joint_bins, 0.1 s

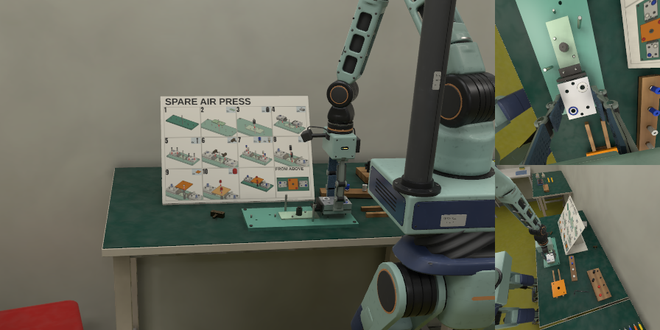R joints -21 33 12 135 -29 14 -32, 313 170 56, 1 -1 -100, 100 1 1, 53. Torso joints 357. Base. Camera -1109 617 649, 93 -14 -33, -14 -99 3

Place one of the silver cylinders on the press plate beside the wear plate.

127 129 127 128 127 127 129 77 128 128 128 128
